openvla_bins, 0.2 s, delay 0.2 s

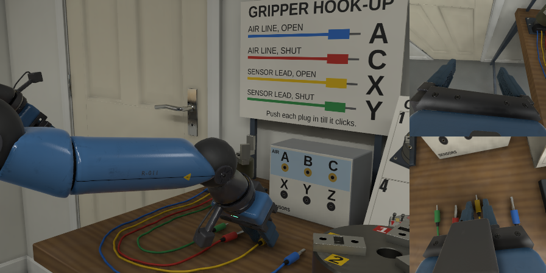R 108 181 821, 43 63 64, 76 13 -64, 24. L -366 5 1106, 53 56 64, 65 22 -73, 94. Base. Camera 1209, -1 -98 -20

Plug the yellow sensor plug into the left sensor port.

128 128 128 128 128 128 0 128 128 128 128 128 128 255 128 128 128
